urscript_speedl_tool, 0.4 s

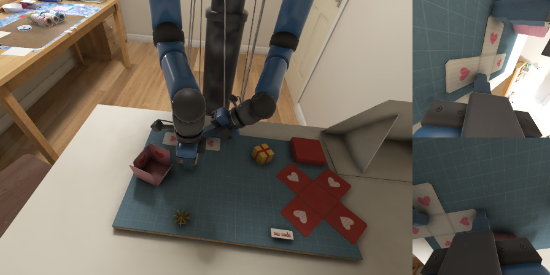R -20 507 358, 0 100 -1, -11 -1 -99, 0. L 17 504 482, -74 66 8, -66 -75 7, 0. Base. Camera 537, 5 73 68, 100 -6 0

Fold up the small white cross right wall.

speedl(in_tool([0.000, -0.003, -0.021, 0.00, 0.00, 0.00]), a=5) # right
rq_move(255) # right
speedl(in_tool([0.001, -0.001, 0.000, 0.00, 0.00, 0.00]), a=5) # left
rq_move(252) # left
set_base([0.000, 0.000, 0.000])
